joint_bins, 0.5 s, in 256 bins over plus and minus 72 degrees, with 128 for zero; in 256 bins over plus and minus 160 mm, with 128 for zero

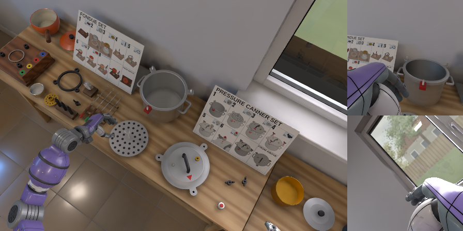R joints 30 35 57 139 -92 74 -111, 358 -300 512, 51 86 -7, 84 -47 27, 96, tips 15 -12 123, 21 106 124, 4 106 125, -13 107 122. L joints 63 48 -21 89 62 -61 41, 628 277 268, 22 -56 -80, -96 -26 -8, 41, tips 15 -19 124, 21 -75 126, 4 -76 125, -12 -76 122. Torso joints 473. Base. Camera 253 -59 1335, 43 10 -90, 31 -95 5

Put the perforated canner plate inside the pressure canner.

128 128 128 128 128 128 128 255 128 128 128 128 128 128 128 128 128 128 128 128 148 101 108 75 112 131 106 113 128 128 128 128 128 128 128 128 128 128 128 128 128 128 128 128
